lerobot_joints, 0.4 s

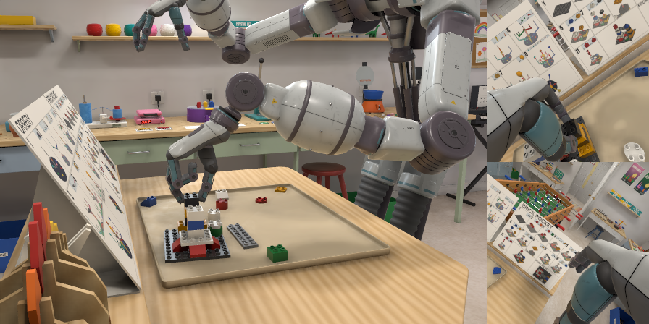R joints 66 57 -34 120 56 -94 43, 650 -300 427, 0 0 -100, 100 0 0, 119, tips 21 -14 152, 30 130 154, 6 130 155. L joints 39 27 -23 96 28 -73 13, 748 206 96, 0 -1 -100, -98 21 0, 13, tips 21 -35 152, 23 -81 154, 9 -55 79. Torso joints 544. Camera 1064 1140 390, -42 -88 -22, -90 43 -1
{"right_j1.pos": 66.1, "right_j2.pos": 56.8, "right_j3.pos": -34.2, "right_j4.pos": 119.6, "right_j5.pos": 55.5, "right_j6.pos": -94.1, "right_j7.pos": 42.9, "right_grip.pos": 100, "right_thumb_x.pos": 21.3, "right_thumb_y.pos": -13.6, "right_thumb_z.pos": 151.9, "right_index_x.pos": 29.9, "right_index_y.pos": 129.6, "right_index_z.pos": 153.6, "right_middle_x.pos": 5.7, "right_middle_y.pos": 130.3, "right_middle_z.pos": 154.5, "left_j1.pos": 38.5, "left_j2.pos": 26.9, "left_j3.pos": -23.4, "left_j4.pos": 96.3, "left_j5.pos": 27.7, "left_j6.pos": -72.6, "left_j7.pos": 12.9, "left_grip.pos": 11, "left_thumb_x.pos": 21.3, "left_thumb_y.pos": -34.9, "left_thumb_z.pos": 152.4, "left_index_x.pos": 23.1, "left_index_y.pos": -80.5, "left_index_z.pos": 154.1, "left_middle_x.pos": 9.1, "left_middle_y.pos": -55.4, "left_middle_z.pos": 79.4, "t1.pos": 543.5}

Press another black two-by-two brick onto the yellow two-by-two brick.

{"right_j1.pos": 66.1, "right_j2.pos": 56.8, "right_j3.pos": -34.3, "right_j4.pos": 119.5, "right_j5.pos": 55.5, "right_j6.pos": -94.1, "right_j7.pos": 42.8, "right_grip.pos": 100, "right_thumb_x.pos": 21.2, "right_thumb_y.pos": -13.5, "right_thumb_z.pos": 151.9, "right_index_x.pos": 30.0, "right_index_y.pos": 129.5, "right_index_z.pos": 153.6, "right_middle_x.pos": 5.7, "right_middle_y.pos": 130.2, "right_middle_z.pos": 154.5, "left_j1.pos": 38.4, "left_j2.pos": 26.9, "left_j3.pos": -23.4, "left_j4.pos": 96.0, "left_j5.pos": 27.6, "left_j6.pos": -72.3, "left_j7.pos": 12.8, "left_grip.pos": 0, "left_thumb_x.pos": 23.6, "left_thumb_y.pos": -56.6, "left_thumb_z.pos": 145.7, "left_index_x.pos": 26.2, "left_index_y.pos": -58.3, "left_index_z.pos": 147.0, "left_middle_x.pos": 9.1, "left_middle_y.pos": -55.5, "left_middle_z.pos": 79.4, "t1.pos": 543.5}
